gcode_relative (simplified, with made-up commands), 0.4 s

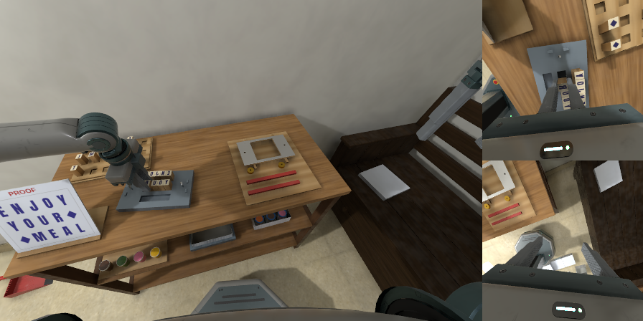R 388 -472 326, 0 0 -100, -30 -96 0, 102. L 495 296 58, 12 1 -99, 99 0 12, 23. Base. Camera 131 -6 584, 65 -4 -76, -6 -100 0

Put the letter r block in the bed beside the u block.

T2 G91 G1 X4.2 Y-0.4 Z-3.1 A-0.1 B5.6 C0.0 S12.9
